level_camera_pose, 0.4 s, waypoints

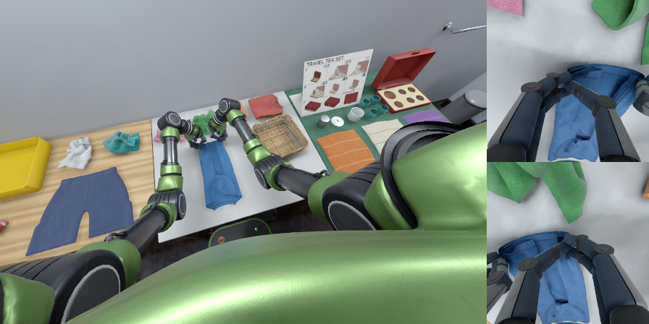R -129 775 522, 0 100 2, 98 0 22, 0, tips 0 -6 144, 12 3 146, -12 5 147. L -242 775 475, -1 100 2, 95 0 32, 0, tips 0 3 143, 12 -4 147, -12 1 145. Base. Camera 1602, 0 90 44, 100 0 0
R468694380500600502598500522000t500500500i500500500m500500500 L440694369499600502595500532000t500500500i500500500m500500500 B500500500

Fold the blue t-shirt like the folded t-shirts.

R469688376498600506598501522000t500525485i500480488m500476486 L441688366498600505595500532000t500476485i500523487m500518489
